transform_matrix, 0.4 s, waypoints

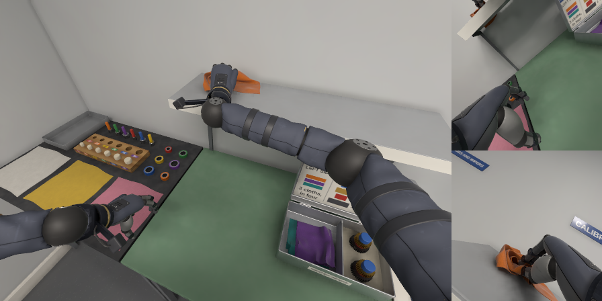R 769 15 440, 83 -9 -55, 54 -6 84, 0, tips 14 38 125, 24 48 125, 5 50 127, -10 40 63, -21 39 57. L 415 243 173, 8 -4 -100, -90 43 -9, 71, tips 15 -4 124, 24 -90 125, 6 -90 125, -10 -40 66, -21 -39 59. Head 0 43. Camera 133 0 721, 73 0 -68, 0 -100 0
right matrix: 0.112 0.544 0.832 0.769 0.994 -0.063 -0.092 0.015 0.002 0.837 -0.548 0.440; gripper: 0.000; thumb: 0.014 0.038 0.125; index: 0.024 0.048 0.125; middle: 0.005 0.050 0.127; ring: -0.010 0.040 0.063; little: -0.021 0.039 0.057
left matrix: -0.429 -0.900 0.075 0.415 -0.903 0.428 -0.040 0.243 0.004 -0.085 -0.996 0.173; gripper: 0.071; thumb: 0.015 -0.004 0.124; index: 0.024 -0.090 0.125; middle: 0.006 -0.090 0.125; ring: -0.010 -0.040 0.066; little: -0.021 -0.039 0.059
head: 0.000 0.750

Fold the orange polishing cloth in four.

right matrix: 0.111 0.547 0.830 0.767 0.994 -0.061 -0.093 0.014 0.000 0.835 -0.551 0.441; thumb: 0.018 0.070 0.111; index: 0.019 0.034 0.118; middle: 0.005 0.034 0.117; ring: -0.010 0.040 0.060; little: -0.020 0.039 0.055
left matrix: -0.428 -0.900 0.085 0.415 -0.904 0.425 -0.048 0.242 0.007 -0.098 -0.995 0.173; thumb: 0.015 -0.004 0.125; ring: -0.010 -0.041 0.066
